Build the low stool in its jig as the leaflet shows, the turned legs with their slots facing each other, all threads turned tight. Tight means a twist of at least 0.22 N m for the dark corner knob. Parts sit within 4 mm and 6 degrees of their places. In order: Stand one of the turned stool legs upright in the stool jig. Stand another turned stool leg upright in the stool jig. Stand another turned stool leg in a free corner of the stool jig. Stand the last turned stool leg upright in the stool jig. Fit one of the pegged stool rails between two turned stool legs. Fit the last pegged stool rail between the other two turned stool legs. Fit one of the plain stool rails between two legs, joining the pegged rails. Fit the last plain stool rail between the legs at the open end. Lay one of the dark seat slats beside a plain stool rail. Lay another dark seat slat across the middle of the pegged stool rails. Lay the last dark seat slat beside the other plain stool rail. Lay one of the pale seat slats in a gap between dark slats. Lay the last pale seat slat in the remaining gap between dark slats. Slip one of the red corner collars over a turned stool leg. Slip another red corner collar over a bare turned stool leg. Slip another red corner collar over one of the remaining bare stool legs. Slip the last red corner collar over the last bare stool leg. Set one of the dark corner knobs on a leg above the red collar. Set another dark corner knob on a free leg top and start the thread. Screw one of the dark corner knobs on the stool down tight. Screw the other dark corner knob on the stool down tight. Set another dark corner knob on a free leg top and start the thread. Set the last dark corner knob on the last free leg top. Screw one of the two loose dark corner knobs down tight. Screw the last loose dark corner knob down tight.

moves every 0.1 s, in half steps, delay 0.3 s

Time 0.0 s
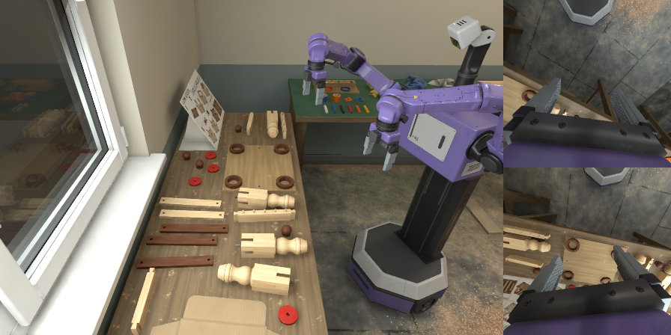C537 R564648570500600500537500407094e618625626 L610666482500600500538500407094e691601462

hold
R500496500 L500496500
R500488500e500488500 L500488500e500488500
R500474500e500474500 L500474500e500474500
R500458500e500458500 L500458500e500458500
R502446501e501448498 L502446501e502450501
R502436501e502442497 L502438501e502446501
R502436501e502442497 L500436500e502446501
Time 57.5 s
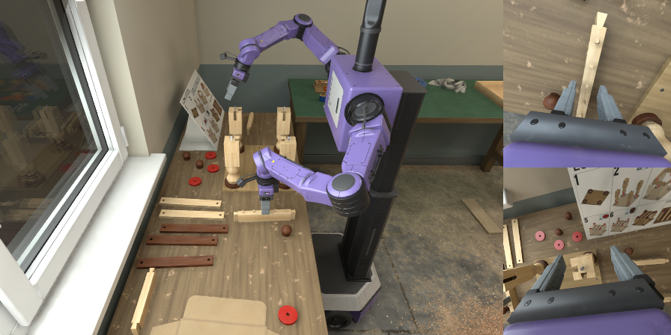C537 R474652591457590501503501600084e558593649 L512713469501600500494500600040e561637404

hold
hold
L500500500502500501468
hold
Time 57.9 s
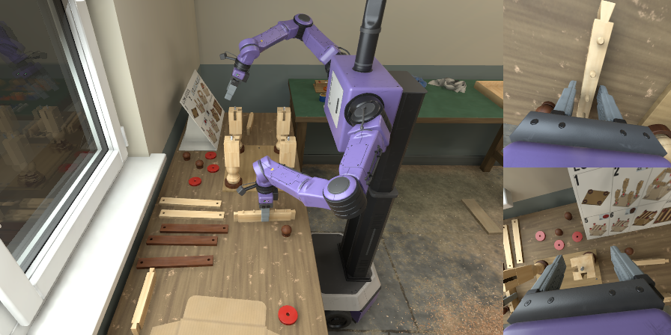C537 R474652591457590501503501600084e558593649 L512721469500600499495501600040e560640406

hold
hold
hold
hold
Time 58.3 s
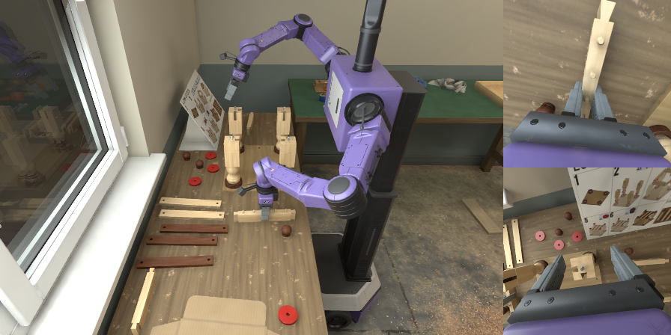C537 R474652591457590501503501600084e558593649 L512721469500600500495500600021e560640406

L500480500
L499456502500498500500
L493422508500492500500e501480494
L486398515498486499500
L475384527498474499500
L466380538498462499500
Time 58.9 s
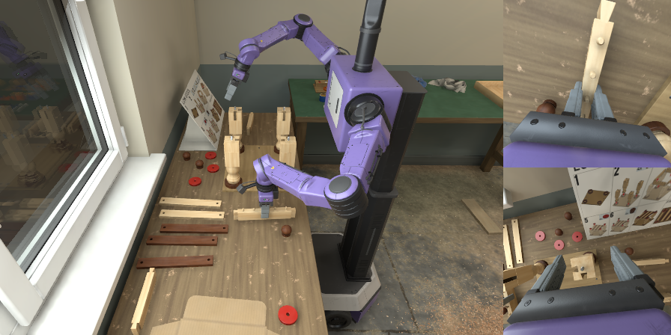C537 R474652591457590501503501600084e558594649 L512717469500600500494500600021e561639405

L458382550500450500500
L457384560500442500500e432472538
L464388572500438500500e428470545
L476392579500438500500e428460550
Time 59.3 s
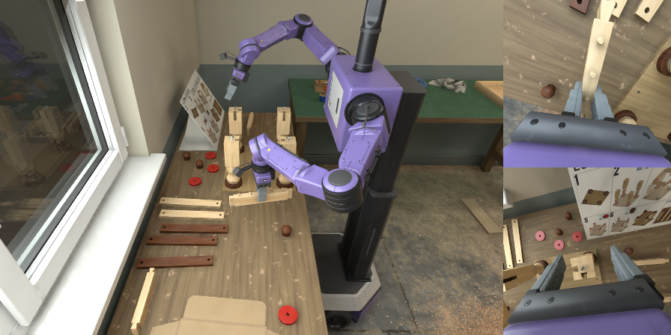C537 R474652591457590501503501600084e558593649 L508698474500600500478500597021e557634406

L492396586500438500500e432452555
Re500498500 L510404592500438500500e434444558
Re502498501 L526412600500440500500e438440563
L537426604500442500500e443436566
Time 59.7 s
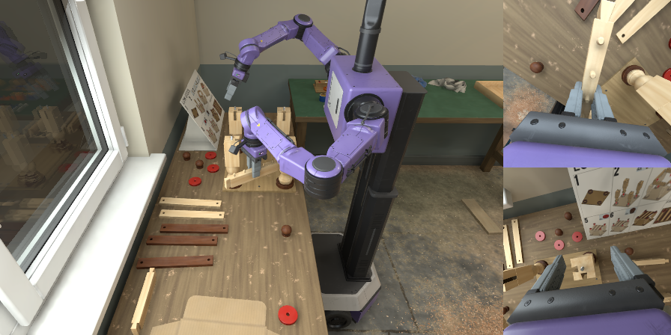C537 R474652591457590501503501600084e558594649 L502680486500600500445500583021e546629412

L549436609500446500500e446434577
L557448611500450500500e451436580
L564458611500454500500e457438586
L568466611501456498500e463440592
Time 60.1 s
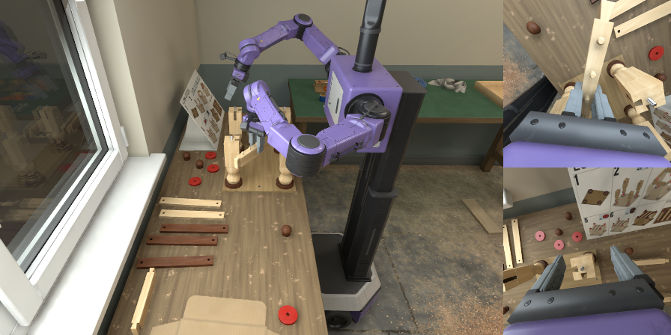C537 R474652591457590501503501600084e558593649 L506665503500600500420500559021e535619422

L573474612501458498500e468446600
L574480613501460498500e474450606
L576484614502462501500e481450608
L577486612502464501500e489454610
